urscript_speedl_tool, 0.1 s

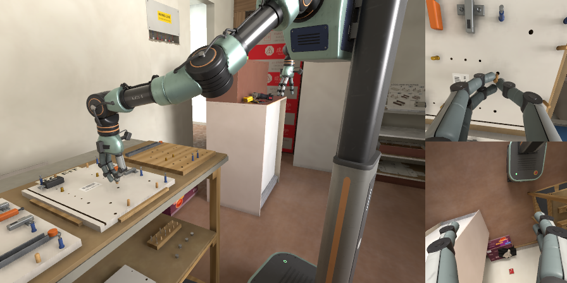R 424 113 1349, 0 100 0, -68 0 -73, 126, tips 0 -75 146, 12 74 147, -12 74 147. L -313 319 674, -4 99 9, 88 8 -46, 0, tips 0 8 145, 12 -9 147, -12 -5 146. Base. Camera 393, 0 29 96, 100 0 0

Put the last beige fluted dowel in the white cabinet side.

speedl(in_tool([0.000, 0.000, 0.000, 0.00, 0.00, 0.00]), a=5) # right
rq_move(0) # right
set_thumb([0.000, 0.000, 0.000]) # right
set_index([0.000, 0.000, 0.000]) # right
set_middle([0.000, 0.000, 0.000]) # right
speedl(in_tool([-0.004, 0.007, 0.034, -0.08, 0.16, -0.02]), a=5) # left
rq_move(255) # left
set_thumb([0.000, 0.000, 0.000]) # left
set_index([0.000, 0.000, 0.000]) # left
set_middle([0.000, 0.000, 0.000]) # left
set_base([0.000, 0.000, 0.00])
